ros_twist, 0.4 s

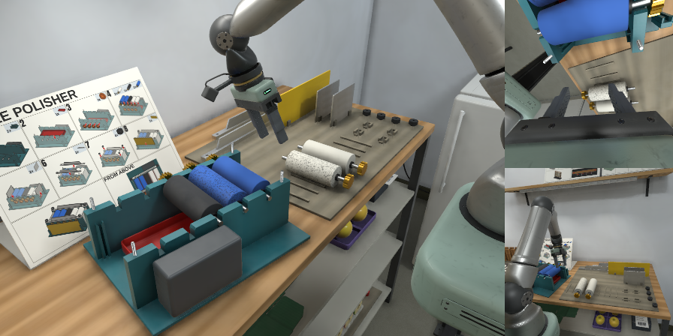R 503 56 1000, -34 -19 -92, 90 -35 -26, 66. Base. Camera 35 725 1408, 53 -67 -52, -79 -61 0

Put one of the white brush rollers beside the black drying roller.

twist: {linear: {x: -0.018, y: -0.100, z: -0.018}, angular: {x: -0.03, y: -0.25, z: -0.70}}
gripper: {position: 0.066}
cmd_vel: {linear: {x: 0.000, y: 0.000}, angular: {z: 0.000}}
